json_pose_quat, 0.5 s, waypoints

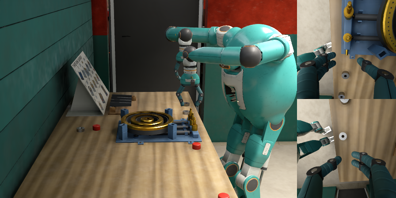R 330 -165 146, 2 0 -100, 94 -34 2, 24, tips 0 -21 146, 12 20 146, -12 19 147. L 443 131 96, -1 1 -100, 94 -35 -1, 52, tips 0 35 145, 12 -34 146, -12 -34 147. Base. Camera 1263 1697 628, -35 -89 -28, -93 36 0
{"right": {"position": [0.330, -0.165, 0.146], "rotation": [0.005, 0.820, 0.572, 0.006], "gripper": 0.024, "thumb": [0.000, -0.021, 0.146], "index": [0.012, 0.020, 0.146], "middle": [-0.012, 0.019, 0.147]}, "left": {"position": [0.443, 0.131, 0.096], "rotation": [0.008, -0.822, -0.570, 0.000], "gripper": 0.052, "thumb": [0.000, 0.035, 0.145], "index": [0.012, -0.034, 0.146], "middle": [-0.012, -0.034, 0.147]}, "base": [0.000, 0.000, 0.000]}

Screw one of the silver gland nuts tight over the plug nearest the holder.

{"right": {"position": [0.327, -0.218, 0.153], "rotation": [0.002, 0.820, 0.573, 0.004], "thumb": [0.000, -0.020, 0.146], "index": [0.012, 0.020, 0.147], "middle": [-0.012, 0.020, 0.147]}, "left": {"position": [0.402, 0.025, 0.071], "rotation": [-0.002, -0.540, -0.842, 0.004]}}
